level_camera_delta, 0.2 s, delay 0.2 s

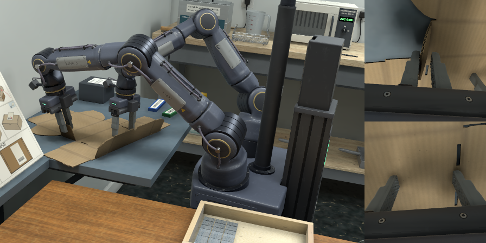R -148 602 1543, 0 100 0, 55 0 84, 76. L -320 570 1445, 25 96 10, 53 -22 82, 15. Base. Camera 617, 3 34 94, 100 -9 0

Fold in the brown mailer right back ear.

R500510500500499500500 L504500510474504491485 B500500500
